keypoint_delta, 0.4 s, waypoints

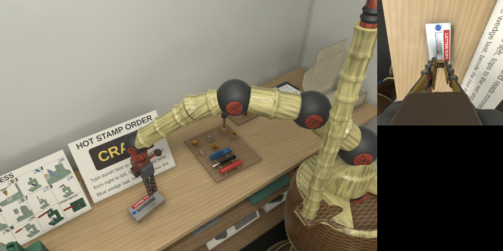R -259 1013 755, 1 100 1, -68 0 74, 19. Base. Camera 1113, -6 66 75, 100 9 0

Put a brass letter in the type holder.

R497518499485500513510500485 B500500500
